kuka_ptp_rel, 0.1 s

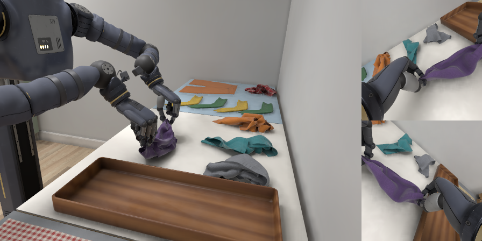R joints 50 40 -69 119 27 -81 69, 498 -101 76, 1 5 -100, 100 7 1, 0, tips 16 41 123, 16 56 125, 7 45 63, -10 43 56, -22 42 51. L joints 57 43 -79 119 29 -71 83, 501 88 72, 2 -21 -98, -100 0 -2, 0, tips 16 -39 123, 16 -56 125, 7 -44 66, -10 -42 59, -22 -41 54. Torso joints 658. Base. Camera 781 -744 401, -25 91 -34, 96 28 4

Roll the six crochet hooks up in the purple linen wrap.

R: PTP_REL {A1 0.03, A2 0.00, A3 0.02, A4 0.00, A5 0.06, A6 -0.02, A7 -0.02}
L: PTP_REL {A1 0.19, A2 -0.04, A3 -0.02, A4 -0.03, A5 0.18, A6 -0.05, A7 -0.02}
L: GRIP(0.5)
